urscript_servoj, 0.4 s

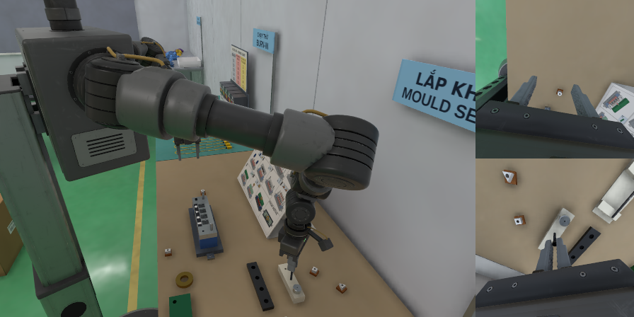R joints 77 51 -123 101 -48 -15 23, 415 -392 84, 0 0 -100, -92 -40 0, 9. L joints 86 36 -124 109 -56 -14 48, 440 275 143, 0 0 -100, 93 -37 0, 68. Torso joints 913. Base. Camera -54 -774 728, 52 72 -46, 81 -59 0
servoj([1.3434, 0.8945, -2.1457, 1.7574, -0.8453, -0.2697, 0.3967]) # right
rq_move(234) # right
servoj([1.5042, 0.6305, -2.1596, 1.8955, -0.9818, -0.2414, 0.8298]) # left
rq_move(97) # left
set_torso([0.913])
set_base([0.000, 0.000, 0.0000])

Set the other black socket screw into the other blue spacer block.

servoj([1.3771, 0.9132, -2.1374, 1.7985, -0.8832, -0.2684, 0.4177]) # right
rq_move(254) # right
servoj([1.5044, 0.6312, -2.1597, 1.8969, -0.9818, -0.2423, 0.8301]) # left
set_base([0.000, 0.000, 0.0002])
